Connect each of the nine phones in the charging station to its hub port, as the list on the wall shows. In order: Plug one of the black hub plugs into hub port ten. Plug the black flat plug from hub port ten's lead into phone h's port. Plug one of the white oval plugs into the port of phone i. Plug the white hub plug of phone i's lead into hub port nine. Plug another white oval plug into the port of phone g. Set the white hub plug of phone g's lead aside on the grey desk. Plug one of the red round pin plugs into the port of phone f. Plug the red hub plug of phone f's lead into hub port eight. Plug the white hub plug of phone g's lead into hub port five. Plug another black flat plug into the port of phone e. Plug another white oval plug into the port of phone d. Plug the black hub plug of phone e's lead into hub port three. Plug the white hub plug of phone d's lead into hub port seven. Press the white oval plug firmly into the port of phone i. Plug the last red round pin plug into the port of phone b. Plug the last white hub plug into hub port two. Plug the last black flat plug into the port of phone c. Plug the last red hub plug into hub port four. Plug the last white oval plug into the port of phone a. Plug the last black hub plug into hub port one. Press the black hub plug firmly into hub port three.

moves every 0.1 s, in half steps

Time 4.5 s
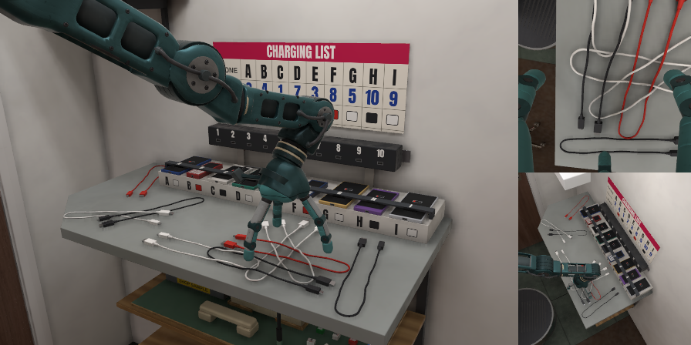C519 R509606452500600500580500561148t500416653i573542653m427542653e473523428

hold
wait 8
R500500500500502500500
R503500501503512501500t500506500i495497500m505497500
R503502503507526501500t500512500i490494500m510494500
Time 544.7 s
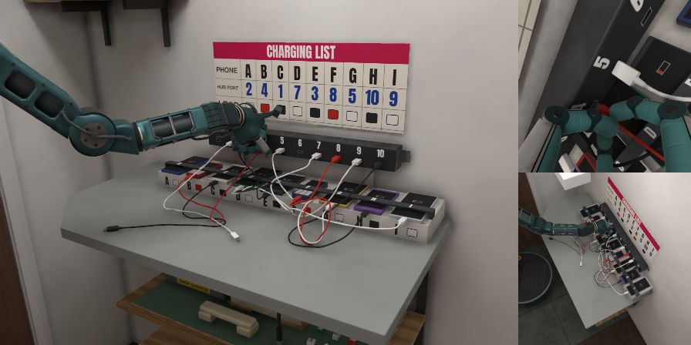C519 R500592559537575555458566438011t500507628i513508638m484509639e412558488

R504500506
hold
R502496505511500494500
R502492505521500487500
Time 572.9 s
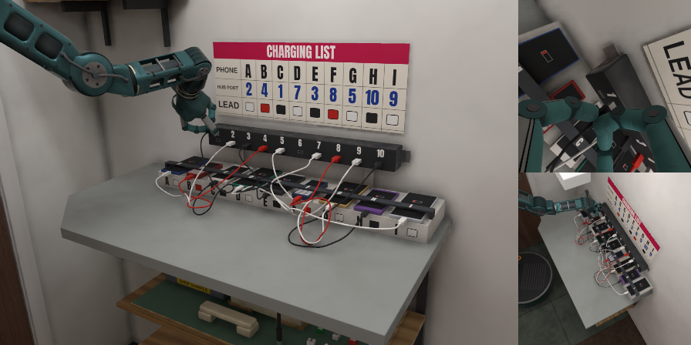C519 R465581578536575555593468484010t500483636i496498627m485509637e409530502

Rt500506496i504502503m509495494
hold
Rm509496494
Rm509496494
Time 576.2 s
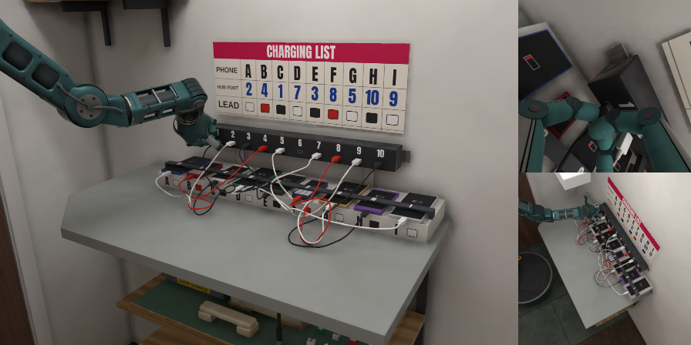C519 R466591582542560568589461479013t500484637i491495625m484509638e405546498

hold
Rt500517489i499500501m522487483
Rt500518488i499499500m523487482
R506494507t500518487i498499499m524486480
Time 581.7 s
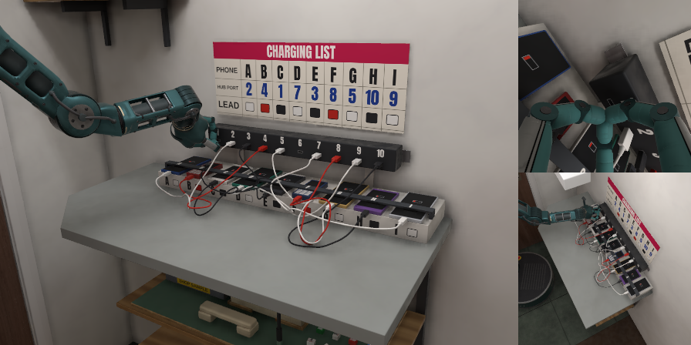C519 R465591581546553572587457475000t500492638i507504638m493504637e402550495

R505498504
R505498504
R503500503
hold
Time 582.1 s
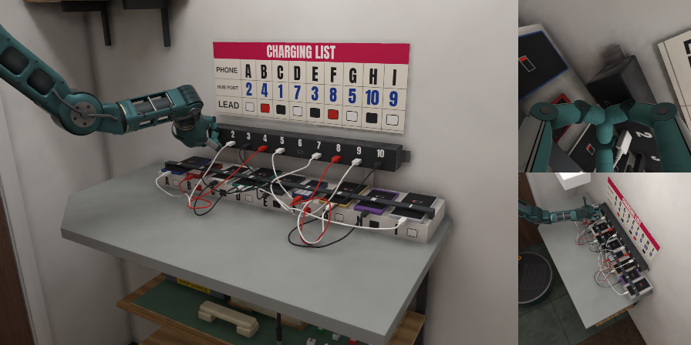C519 R466591582546553572587458475000t500492638i507504638m493504637e403549496

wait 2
R501500503
R503500503
R503500503
R503500503
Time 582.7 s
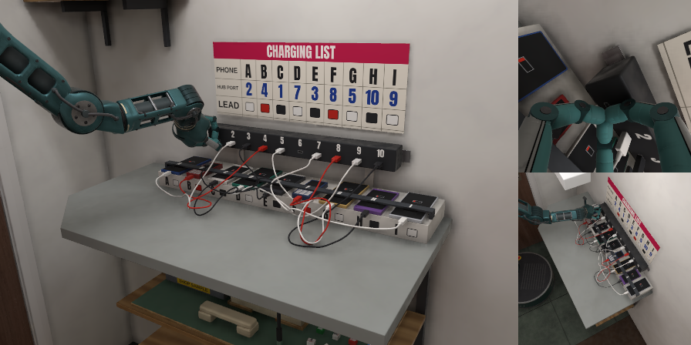C519 R466591582546552572587457475000t500492638i507504638m493504637e403549496

hold
hold
R497498497
R492496488t500500498i498499497m501500498
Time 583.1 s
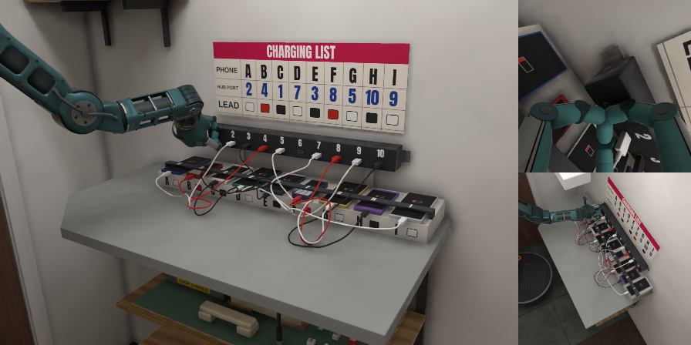C519 R466591582546552572587457475000t500492638i507504638m493504637e403549496

R484492476497500503500t500493499i505503498m494503499
R478484464491500505500t500488499i509505498m490506499
R472476450478498515500i509505500
R467474440465498524500t500494500
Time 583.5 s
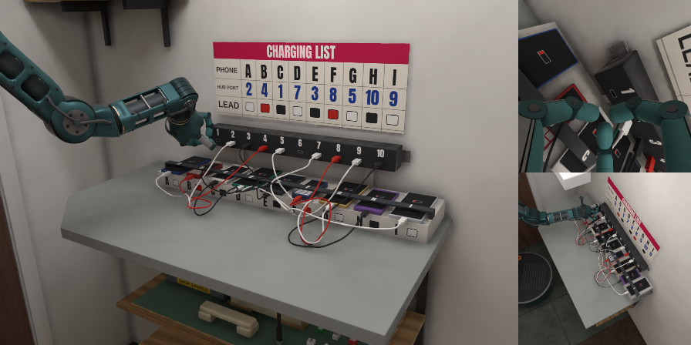C519 R461588575542560568589460479017t500482636i514508636m486508636e400553493

R472480440460500526500
R475492448462500523500
R478506460470500518500
R484512471479502513500
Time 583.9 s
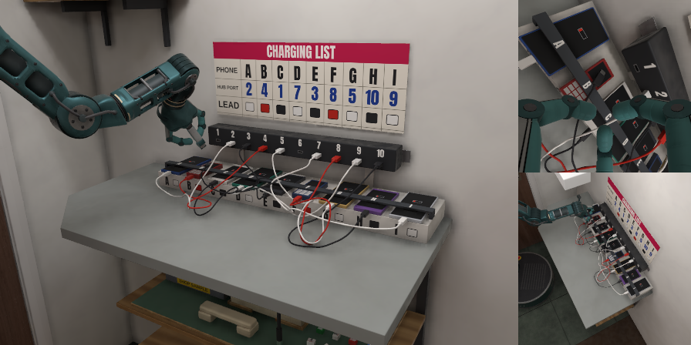C519 R455587563531581549595471488022t500480636i516509637m483510636e402550494

R491510485
R495504496497500503500
R498502499
hold
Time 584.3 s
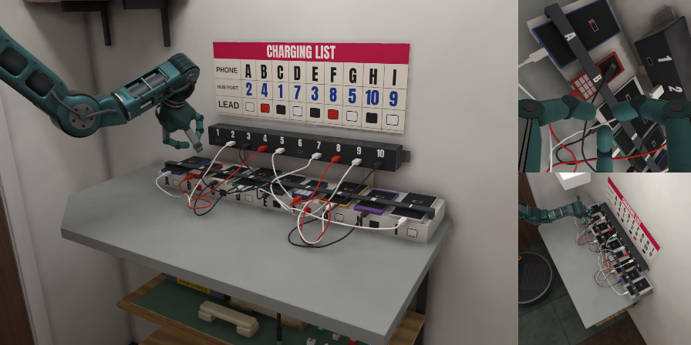C519 R454588560529585545596473489022t500480636i516509637m483510636e403550494

R500500500499502502500t500499500i501501500
R500498500501512507500
R498494499505524513500
R500494496510538522500
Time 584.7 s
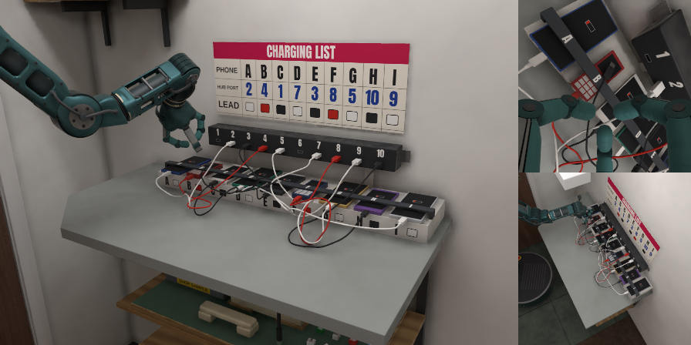C519 R454588560528585544596477483023t500480636i517510637m483510636e403550494

R500492496513548530500
R499494497515554535500
R500496500516558538500
R503498499517560540500
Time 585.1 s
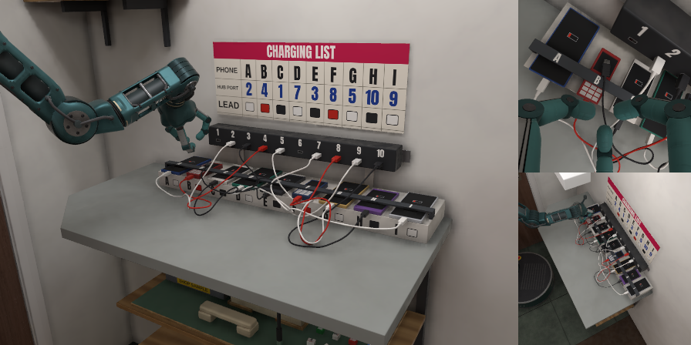C519 R454586560523588542582505443023t500480636i517510637m483510636e401553490

R502498501517558540500
R500500500518556538500
R503500499518558538500
R503500499519558541500
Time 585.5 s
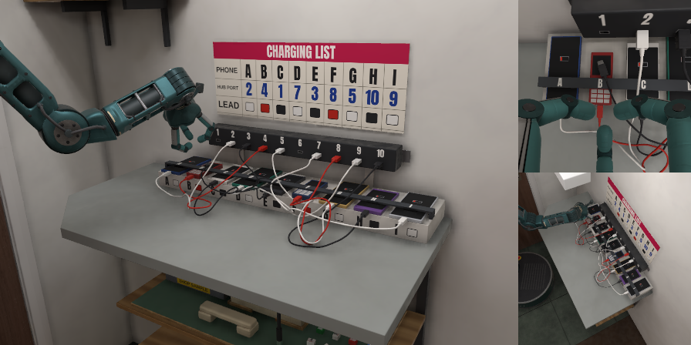C519 R454586560517588544550531419023t500480636i517510637m483510636e398557486

R502500501519554541500
R502500501517548536500
R503502499513540530500
R501502498512530523500
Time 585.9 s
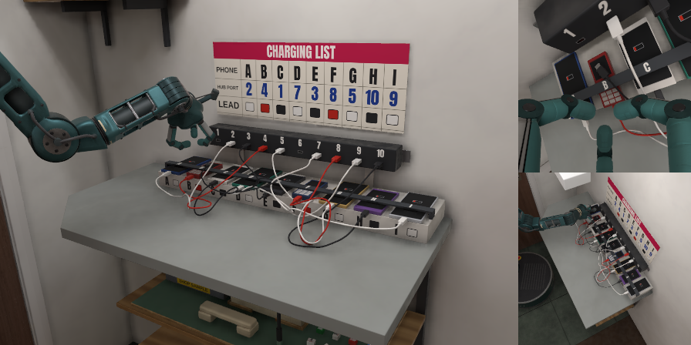C519 R454586560509585551500551414023t500480636i517510637m483510636e394560483

R501500498509522515500
R500500500505512509500
hold
hold
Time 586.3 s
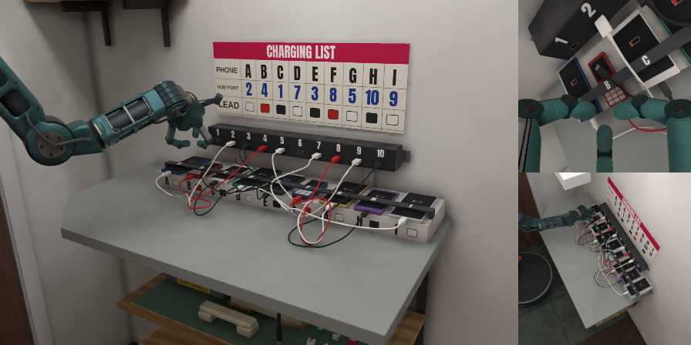C519 R454586560508584554487555417023t500480636i517510637m483510636e392561481

hold
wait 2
R501498498e502512501
Re504522502
Re505526504
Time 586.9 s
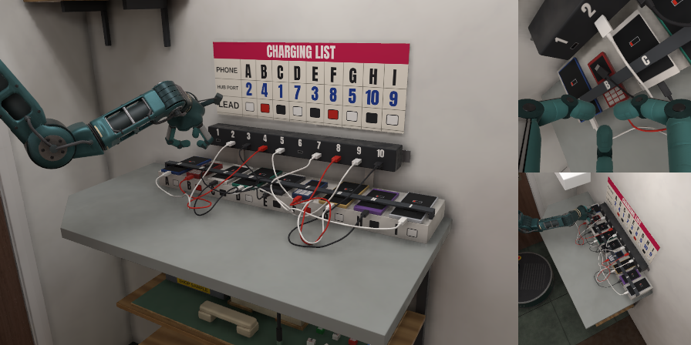C519 R454586560508584554488555417023t500480636i517510637m483510636e392563482

Re507528505
Re507532505
Re508534506
Re510534507
